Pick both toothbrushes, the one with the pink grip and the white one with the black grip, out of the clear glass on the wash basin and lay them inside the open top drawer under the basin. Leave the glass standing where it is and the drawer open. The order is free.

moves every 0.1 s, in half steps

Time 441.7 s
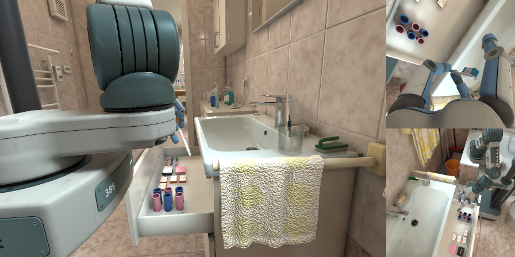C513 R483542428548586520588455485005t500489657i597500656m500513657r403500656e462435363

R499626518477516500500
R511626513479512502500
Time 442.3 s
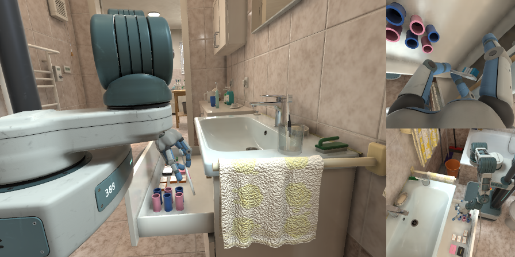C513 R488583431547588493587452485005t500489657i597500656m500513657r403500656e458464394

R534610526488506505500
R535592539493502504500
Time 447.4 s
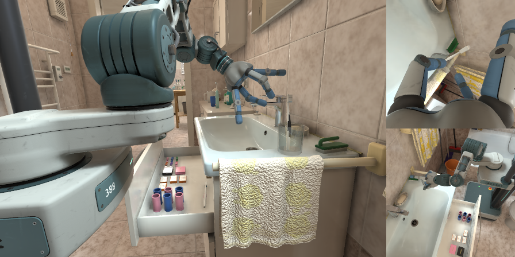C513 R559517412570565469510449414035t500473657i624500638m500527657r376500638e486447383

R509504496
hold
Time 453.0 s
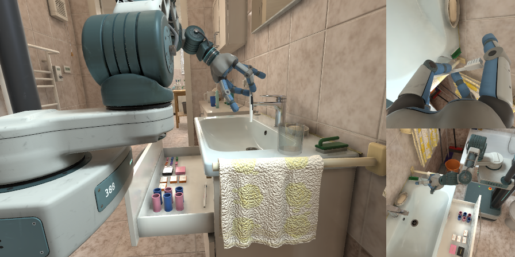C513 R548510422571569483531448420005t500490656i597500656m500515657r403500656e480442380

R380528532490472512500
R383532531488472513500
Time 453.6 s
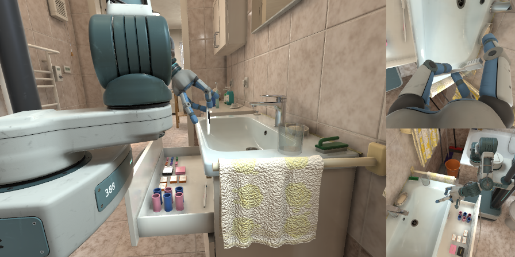C513 R508525433564577494562444444005t500490656i597500656m500515657r403500656e465442381

R407576525485474515500e467530522
R414586523485474516500e472540523
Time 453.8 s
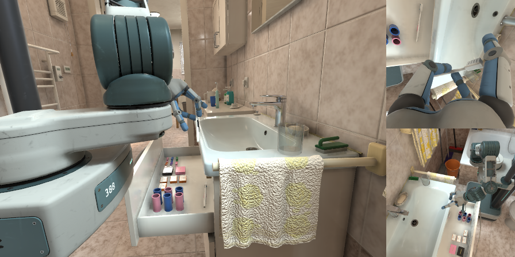C513 R499534435560579495569445454005t500490656i597500656m500515657r403500656e461444383

R427596521485474516500e478540525
R439606518486476519500t500510495m500479487
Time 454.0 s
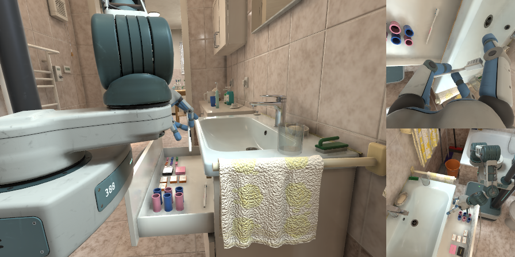C513 R491544437556582496576446464005t500490656i597500656m500515657r403500656e458449386

R454614516488476519500
R469618512490476522500
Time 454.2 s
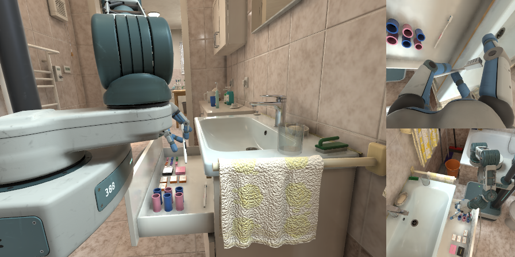C513 R486557439551586496582450473005t500490657i597500656m500514656r403500656e457454389

R487622509489474524500
R503624505489476524500
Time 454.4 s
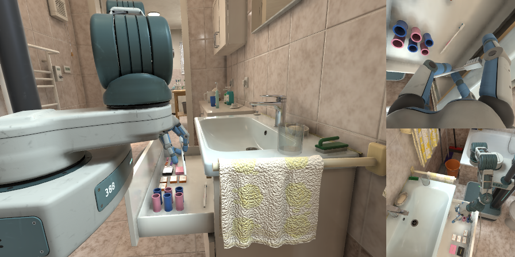C513 R485567440546589497587454481005t500490657i597500656m500514656r403500656e458460393

R517626505491478524500
R526624510493478525500
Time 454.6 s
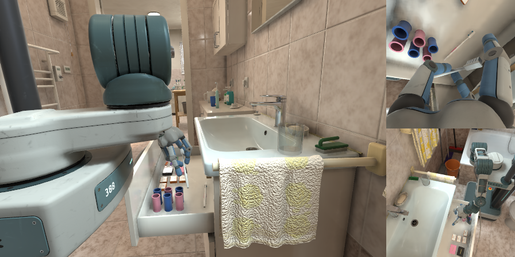C513 R486584440537593496592463492005t500490657i597500656m500514656r403500656e462467396

R533616516494482521500
R534606526495486517500
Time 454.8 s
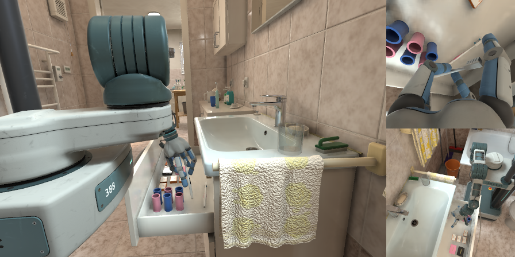C513 R489596442531595495595469499005t500490657i597500656m500514656r403500656e466475400

R529592535497490512500
R524574540
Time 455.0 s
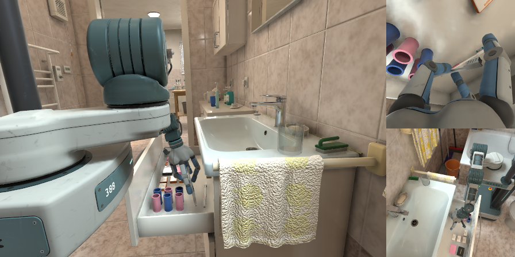C513 R491603445528596494596472502005t500490657i597500656m500514656r403500656e470484405

R520560539
R520554533
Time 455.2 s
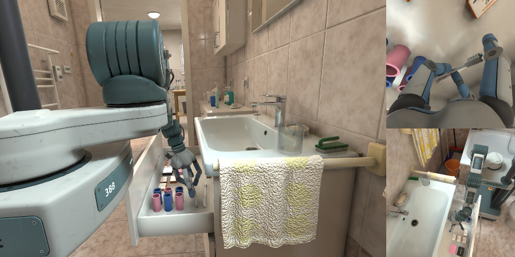C513 R493611450527596494596473502005t500490657i597500656m500514656r403500656e470492408

R517544521
R511530513e504538501
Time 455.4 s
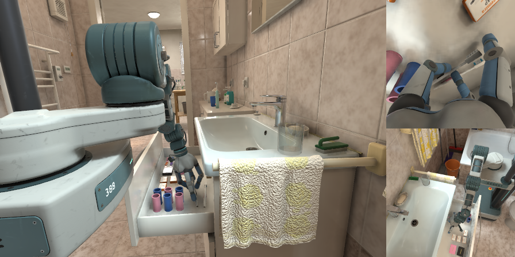C513 R495616452527596494596473502005t500489657i597500656m500514656r403500656e471498410

R506518508
R505512504m500481489
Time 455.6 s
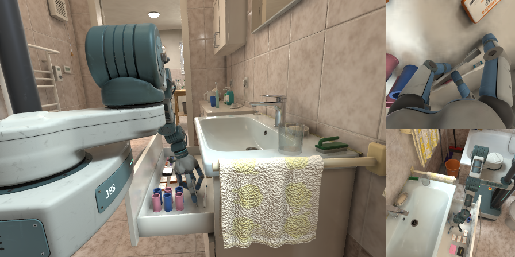C513 R495617452528596495596473502005t500489657i597500656m500514656r403500656e471501409

R503506503
hold
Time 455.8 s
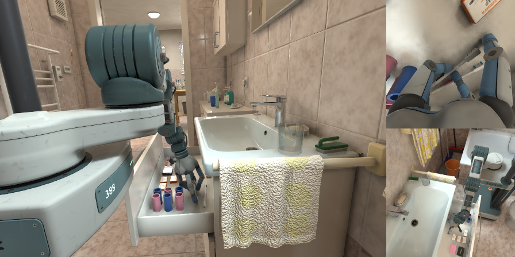C513 R496618453528596495596472502005t500489657i597500656m500514656r402500656e471501410

R502500501502500501500
hold
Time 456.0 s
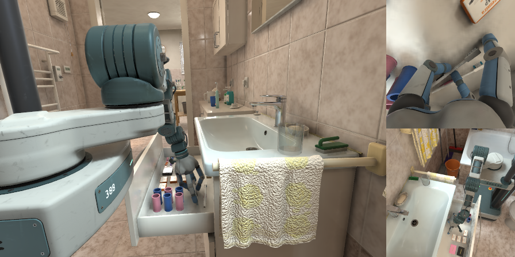C513 R496618453527596495596473502005t500489657i597500656m500514656r402500656e471501409

hold
R500500500t500506497m500490495
R500498500t500499500m500499500
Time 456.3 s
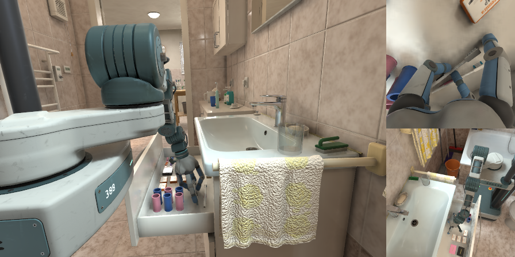C513 R496618453527596495596473502006t500489657i597500656m500514656r402500656e471501409

R500496500t500498500m500502500
Rt500496500m500504500
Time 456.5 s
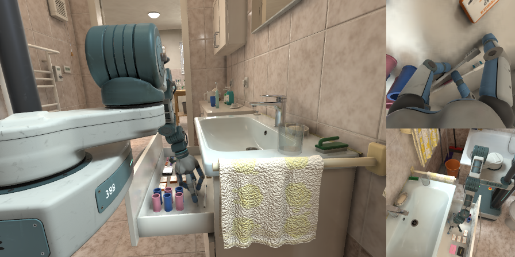C513 R496617453527596495596473502009t500487657i597500656m500515657r402500656e471501409

Rt500487500i508500496m500511500r492500496
R498498499t500486500i517500490m500513500r484500490
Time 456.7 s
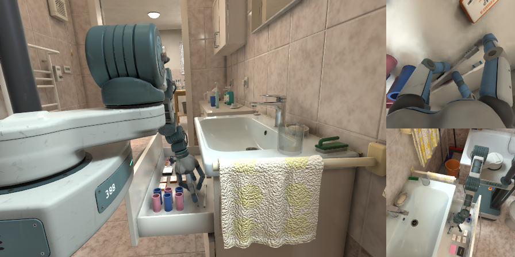C513 R496617453527596495596473502016t500483657i598500655m500518656r401500655e472501409

R494488500t500490500i518500489m500508501r482500489
R489476501t500495501i516500489r483500489
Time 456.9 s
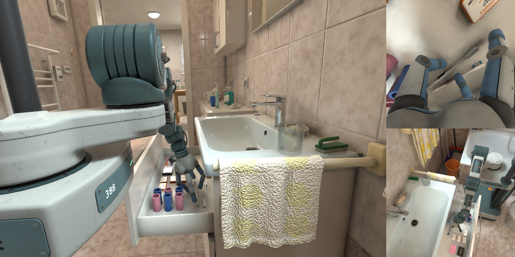C513 R495616453527596495596473502033t500474657i610500649m500526657r390500649e471500409

R484454499499498498500i512500491r488500491
R476436497497496497500t500500501i509500493r492500493
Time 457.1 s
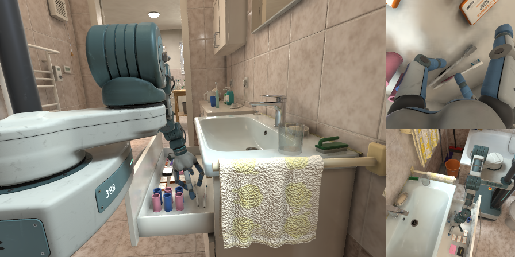C513 R494612453528596495596472502035t500473658i618500643m500527657r381500642e470496409

R468416497495494494500t500501500
R460404495494494492500
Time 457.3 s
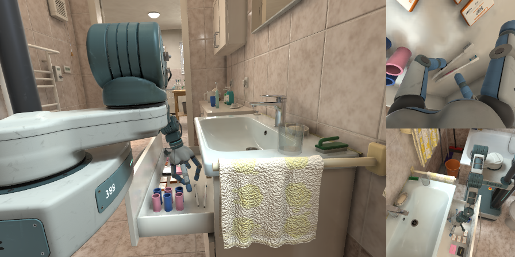C513 R491606452529596495596471504035t500473658i622500640m500527657r378500640e468489408

R454396493493494490500i501500499r498500498
R453394491493492488500r499500499
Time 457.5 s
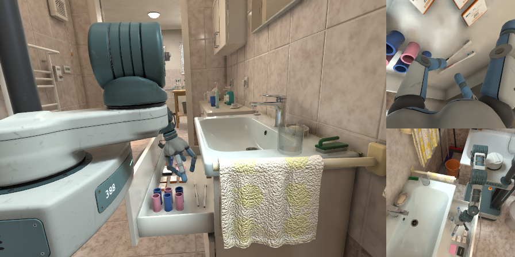C513 R486593452533594494594467508034t500474658i624500639m500527657r377500639e463480406

R453394489492492485500
R453394489492492483500
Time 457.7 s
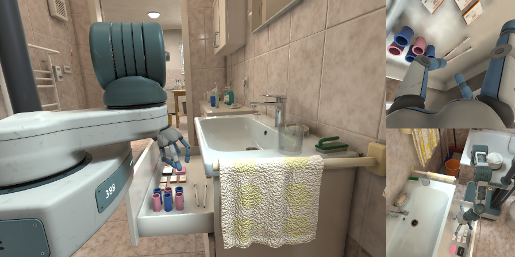C513 R481581450538592493592463511034t500474658i624500639m500527657r376500638e459472404

R453394491493492481500
R455392489493494481500
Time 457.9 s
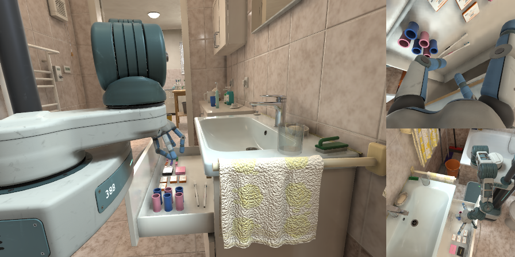C513 R478573450542590493590459514034t500474658i624500639m500527657r376500638e453466402

R457392490492494479500
R459394490494494477500
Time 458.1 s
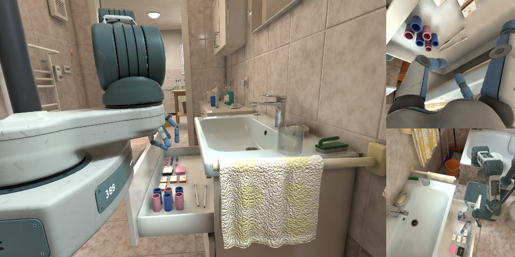C513 R472559448550586492586452518034t500474658i624500639m500527657r376500638e448460400

R461404491494494477500
R469418491496496478500
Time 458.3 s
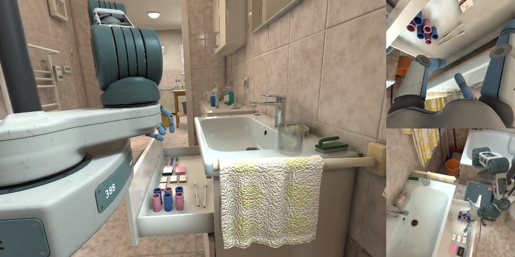C513 R468548447556582492582446521034t500474658i624500639m500527657r376500638e442456399

R479442494497498482500
R487462496497498489500
